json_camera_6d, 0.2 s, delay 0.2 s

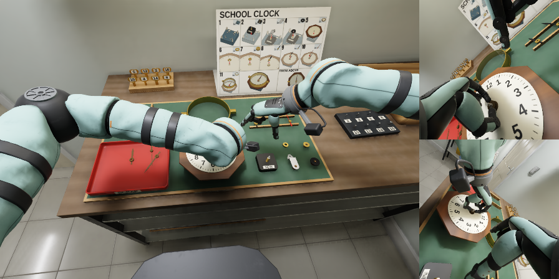R 131 -27 499, -2 58 81, -91 -35 23, 60, tips 13 -11 103, 13 87 105, 5 36 62. L 2 27 539, -1 57 82, 31 78 -54, 6, tips 13 -26 90, 16 -51 91, 6 -38 52. Base. Head -5 46. Camera 521, 1 -58 -81
{"right": {"position": [0.131, -0.027, 0.499], "rotation": [-0.421, 0.735, -0.531, -0.907, -0.351, 0.233], "gripper": 0.060, "thumb": [0.013, -0.011, 0.103], "index": [0.013, 0.087, 0.105], "middle": [0.005, 0.036, 0.062]}, "left": {"position": [0.002, 0.027, 0.539], "rotation": [0.951, -0.249, 0.183, 0.309, 0.781, -0.543], "gripper": 0.006, "thumb": [0.013, -0.026, 0.090], "index": [0.016, -0.051, 0.091], "middle": [0.006, -0.038, 0.052]}, "base": [0.000, 0.000, 0.000], "head": [-0.086, 0.801]}

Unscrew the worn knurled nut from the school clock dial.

{"right": {"position": [0.131, -0.027, 0.500], "rotation": [-0.421, 0.735, -0.531, -0.907, -0.350, 0.234], "gripper": 0.060, "thumb": [0.013, -0.010, 0.103], "index": [0.013, 0.089, 0.104], "middle": [0.005, 0.036, 0.062]}, "left": {"position": [0.003, 0.025, 0.541], "rotation": [0.981, -0.147, 0.122, 0.191, 0.806, -0.561], "gripper": 0.010, "thumb": [0.013, -0.023, 0.090], "index": [0.016, -0.053, 0.091], "middle": [0.006, -0.037, 0.053]}, "base": [0.000, 0.000, 0.000], "head": [-0.086, 0.801]}
